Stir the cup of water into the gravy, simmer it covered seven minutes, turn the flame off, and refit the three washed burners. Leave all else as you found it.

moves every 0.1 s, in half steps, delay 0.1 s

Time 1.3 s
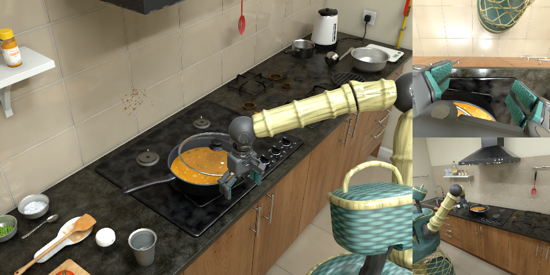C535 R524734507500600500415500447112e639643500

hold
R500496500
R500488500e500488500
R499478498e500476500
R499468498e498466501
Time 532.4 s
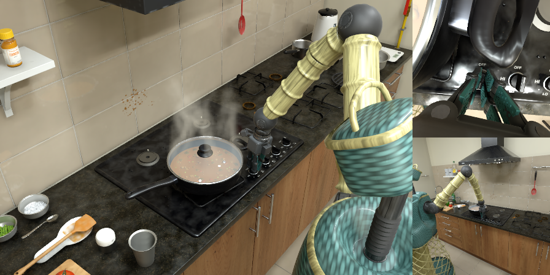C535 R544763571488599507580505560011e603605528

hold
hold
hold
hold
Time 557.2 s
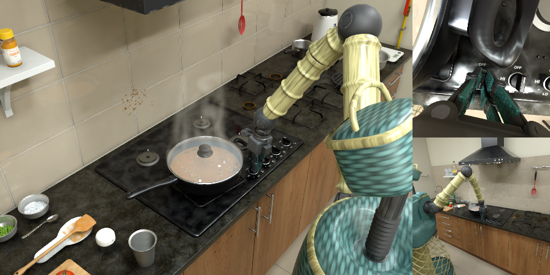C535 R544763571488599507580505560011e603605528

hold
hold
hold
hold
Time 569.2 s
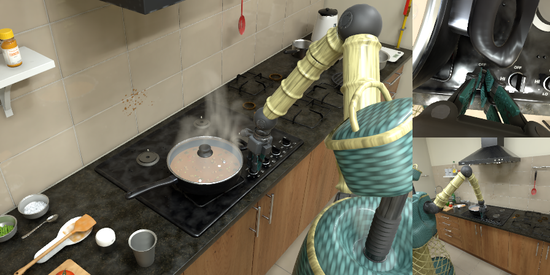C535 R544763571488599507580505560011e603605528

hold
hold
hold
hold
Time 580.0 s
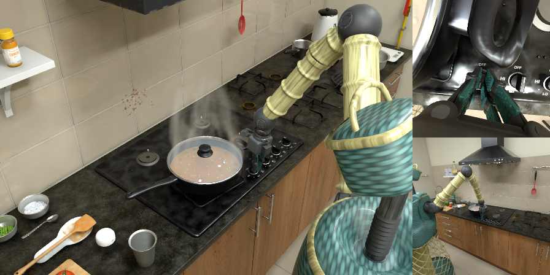C535 R544763571488599507580505560011e603605528

hold
hold
hold
hold
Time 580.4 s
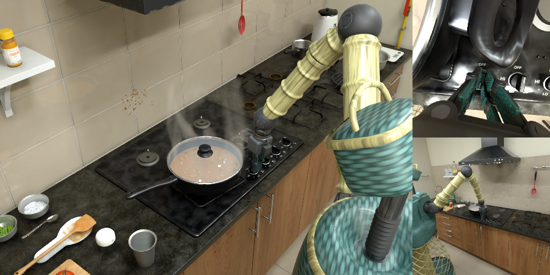C535 R544763571488599507580505560011e603605528

hold
hold
hold
hold
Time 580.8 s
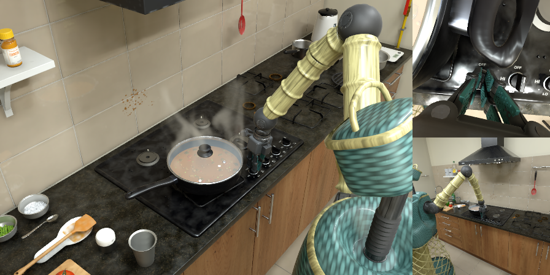C535 R544763571488599507580505560011e603605528

hold
hold
hold
hold
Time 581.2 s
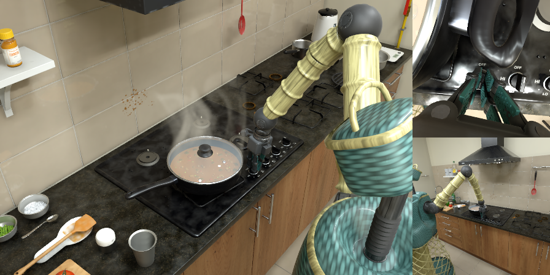C535 R544763571488599507580505560011e603605528

hold
hold
hold
hold
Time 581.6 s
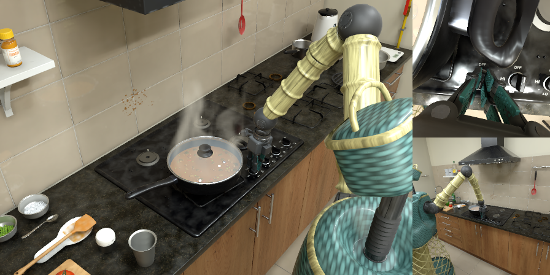C535 R544763571488599507580505560011e603605528

hold
hold
hold
hold
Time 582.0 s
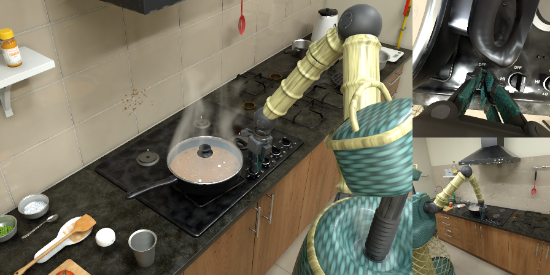C535 R544763571488599507580505560011e603605528

hold
hold
hold
hold
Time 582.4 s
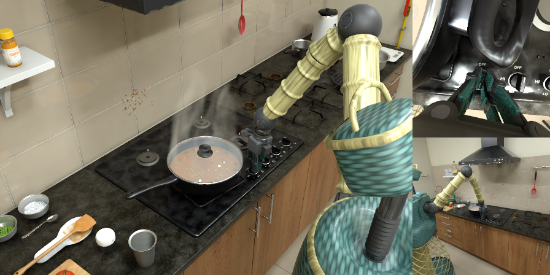C535 R544763571488599507580505560011e603605528

hold
hold
hold
hold
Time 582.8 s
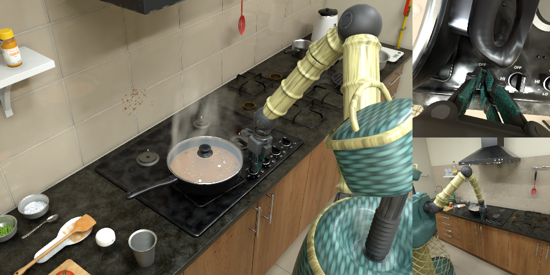C535 R544763571488599507580505560011e603605528

hold
hold
hold
hold
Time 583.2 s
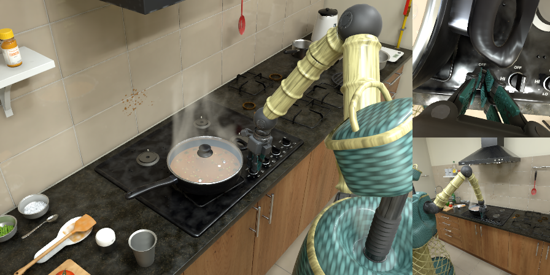C535 R544763571488599507580505560011e603605528

hold
hold
hold
hold
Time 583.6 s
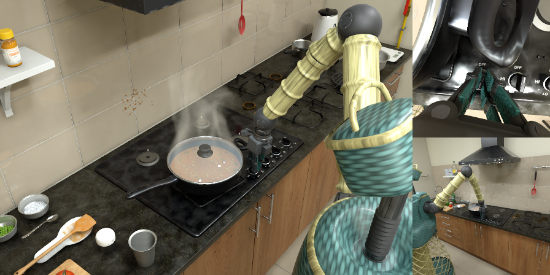C535 R544763571488599507580505560011e603605528

hold
hold
hold
hold
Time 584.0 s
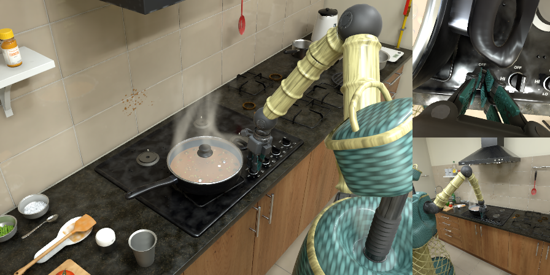C535 R544763571488599507580505560011e603605528

hold
hold
hold
hold
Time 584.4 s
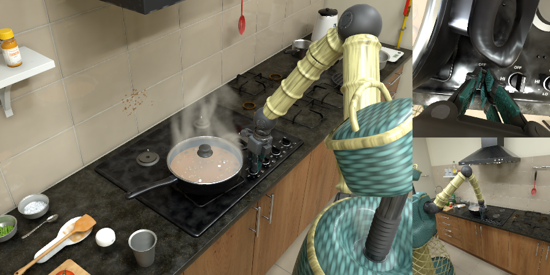C535 R544763571488599507580505560011e603605528

hold
hold
hold
hold
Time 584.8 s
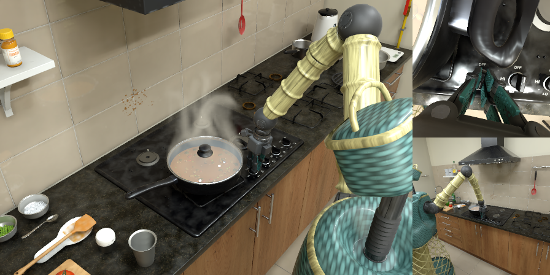C535 R544763571488599507580505560011e603605528

hold
hold
hold
hold
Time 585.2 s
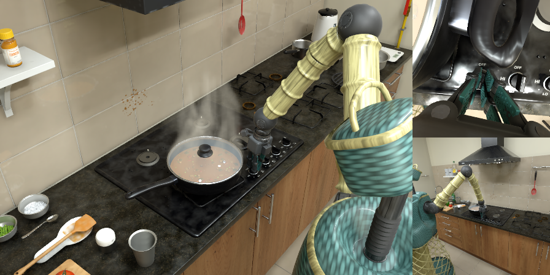C535 R544763571488599507580505560011e603605528

hold
hold
hold
hold
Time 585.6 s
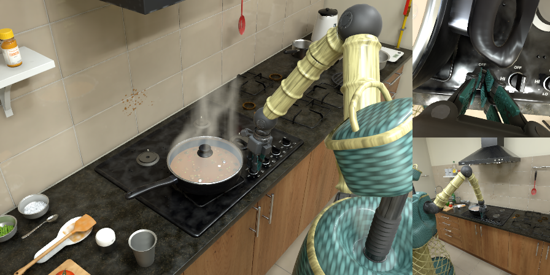C535 R544763571488599507580505560011e603605528

hold
hold
hold
hold
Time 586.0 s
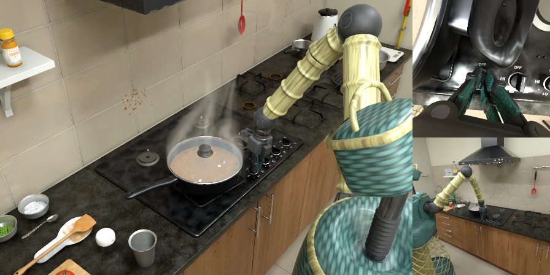C535 R544763571488599507580505560011e603605528

hold
hold
hold
hold
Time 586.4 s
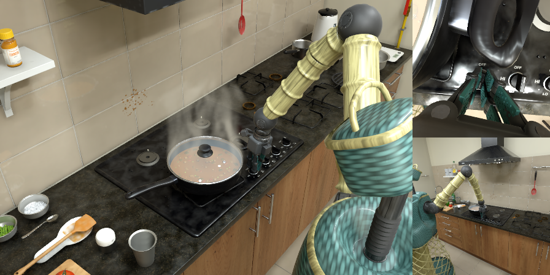C535 R544763571488599507580505560011e603605528

hold
hold
hold
hold
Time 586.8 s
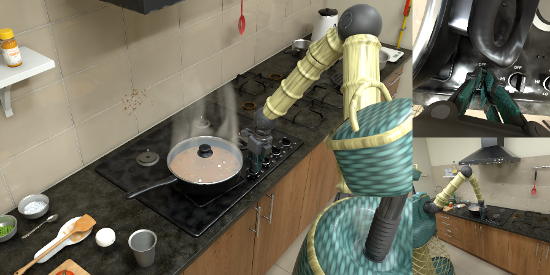C535 R544763571488599507580505560011e603605528

hold
hold
hold
hold
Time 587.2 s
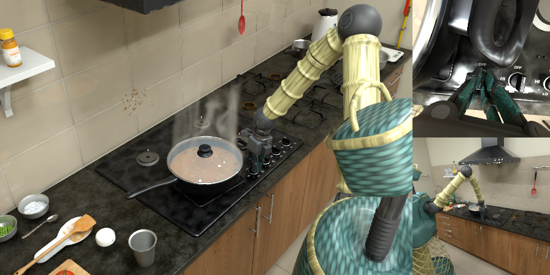C535 R544763571488599507580505560011e603605528

hold
hold
hold
hold
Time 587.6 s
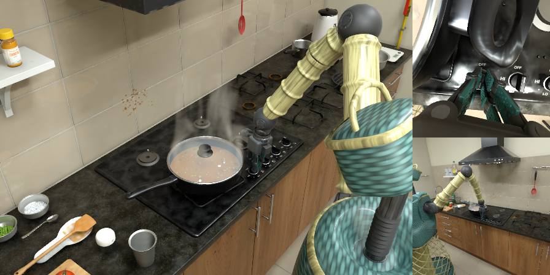C535 R544763571488599507580505560011e603605528

hold
hold
hold
hold
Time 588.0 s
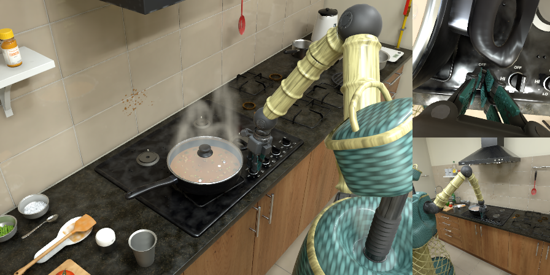C535 R544763571488599507580505560011e603605528

hold
hold
hold
hold
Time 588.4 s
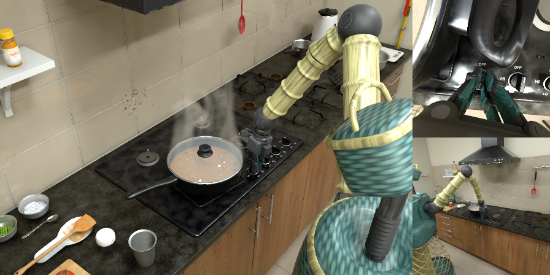C535 R544763571488599507580505560011e603605528

hold
hold
hold
hold
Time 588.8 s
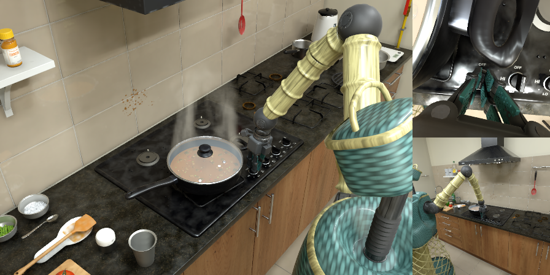C535 R544763571488599507580505560011e603605528

hold
hold
hold
hold
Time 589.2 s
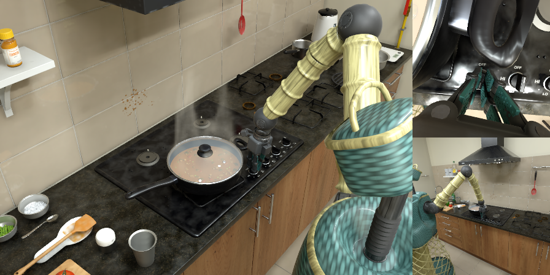C535 R544763571488599507580505560011e603605528

hold
hold
hold
hold
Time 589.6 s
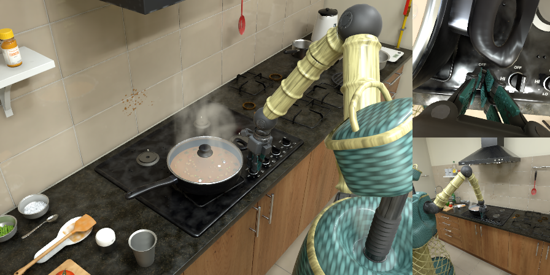C535 R544763571488599507580505560011e603605528

hold
hold
hold
hold
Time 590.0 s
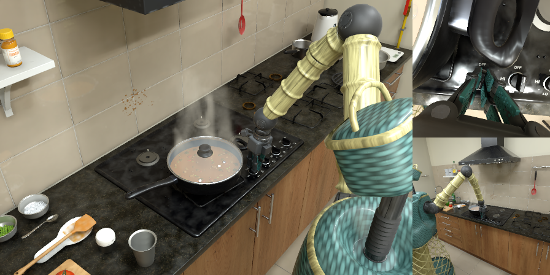C535 R544763571488599507580505560011e603605528

hold
hold
hold
hold
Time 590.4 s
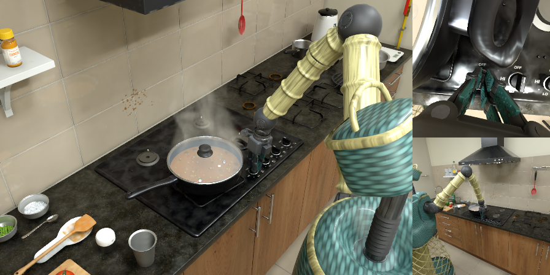C535 R544763571488599507580505560011e603605528

hold
hold
hold
hold
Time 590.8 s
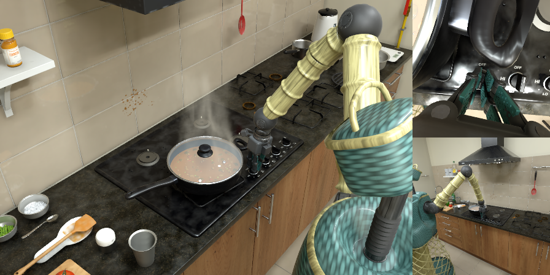C535 R544763571488599507580505560011e603605528

hold
hold
hold
hold
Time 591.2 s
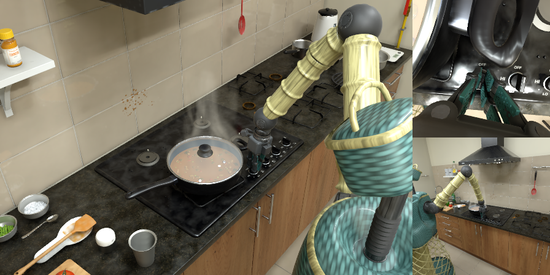C535 R544763571488599507580505560011e603605528

hold
hold
hold
hold
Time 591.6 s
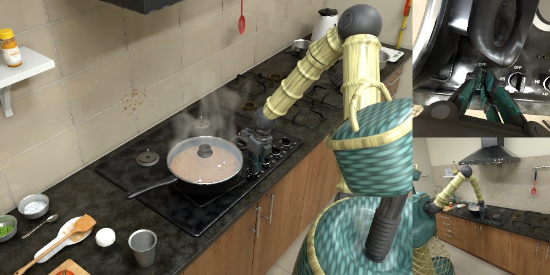C535 R544763571488599507580505560011e603605528

hold
hold
hold
hold
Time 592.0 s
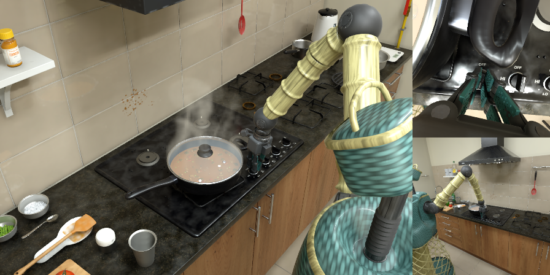C535 R544763571488599507580505560011e603605528

hold
hold
hold
hold
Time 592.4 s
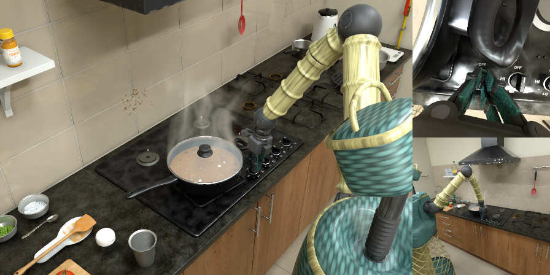C535 R544763571488599507580505560011e603605528

hold
hold
hold
hold
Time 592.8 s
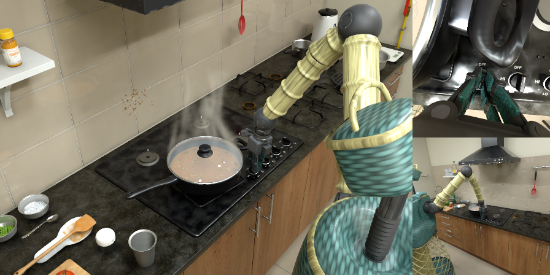C535 R544763571488599507580505560011e603605528

hold
hold
hold
hold
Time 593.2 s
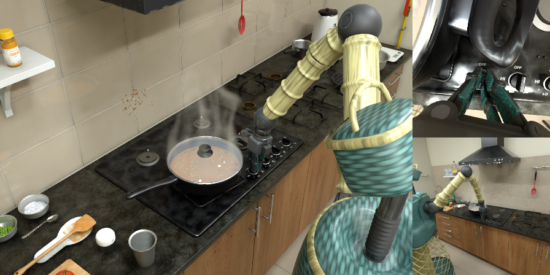C535 R544763571488599507580505560011e603605528

hold
hold
hold
hold
